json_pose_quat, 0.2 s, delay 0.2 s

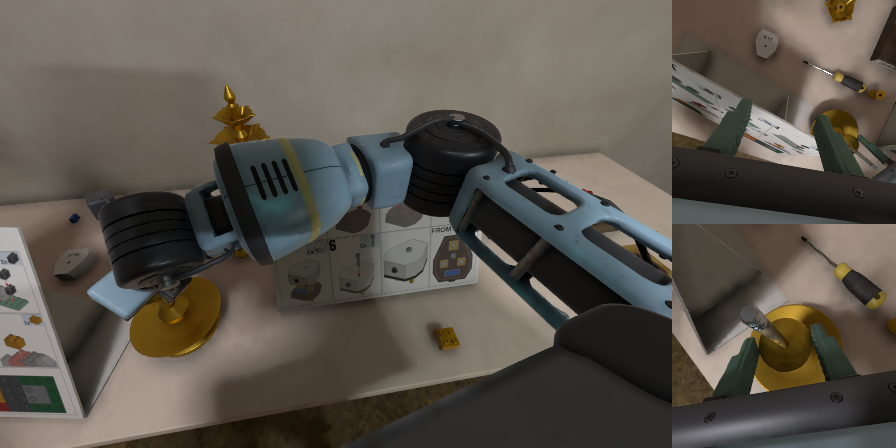R 494 170 142, 42 45 -79, 72 -69 -1, 54. L 583 360 332, 31 -2 -95, -7 -100 0, 64. Base. Head -20 46. Camera 206 -28 485, 65 -24 -72, -34 -94 0
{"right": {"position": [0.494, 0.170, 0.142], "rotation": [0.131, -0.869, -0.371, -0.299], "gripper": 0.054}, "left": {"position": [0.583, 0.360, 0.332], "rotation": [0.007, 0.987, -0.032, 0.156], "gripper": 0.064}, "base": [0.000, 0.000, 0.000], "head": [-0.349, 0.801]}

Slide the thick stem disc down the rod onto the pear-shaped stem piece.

{"right": {"position": [0.493, 0.170, 0.104], "rotation": [0.134, -0.869, -0.373, -0.296], "gripper": 0.044}, "left": {"position": [0.582, 0.360, 0.332]}}
